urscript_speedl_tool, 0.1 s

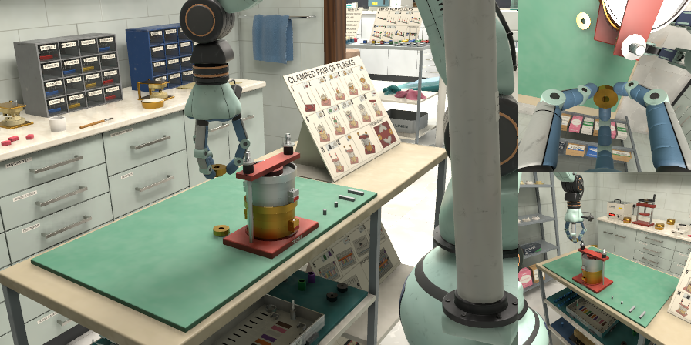R -87 306 933, -1 100 0, 60 1 -80, 27, tips 0 -20 146, 19 11 146, -20 12 146. Base. Camera 499, -1 32 95, 100 4 0

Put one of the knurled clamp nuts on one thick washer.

speedl(in_tool([0.153, 0.005, -0.181, 0.00, 0.01, -0.43]), a=5)
rq_move(233)
set_thumb([0.000, 0.000, 0.000])
set_index([0.000, 0.000, 0.000])
set_middle([0.000, 0.000, 0.000])
set_base([0.000, 0.000, 0.00])
